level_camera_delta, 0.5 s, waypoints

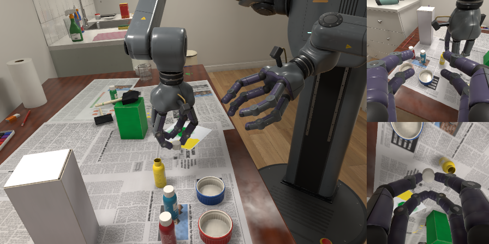R -56 400 615, -7 100 7, -90 -3 -43, 19, tips 22 -18 175, 22 21 175, -22 7 176, -22 -6 176. L 117 299 561, -85 40 -35, -38 2 93, 60, tips 22 40 176, 22 -39 176, -22 -39 176, -22 39 176. Camera 536, -3 49 87, 100 7 0

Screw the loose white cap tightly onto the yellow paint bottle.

R493499498500494500485t500520491i500470486m500469482r500531481 L497508497499496500501t500500500i500500500m500500500r500500500
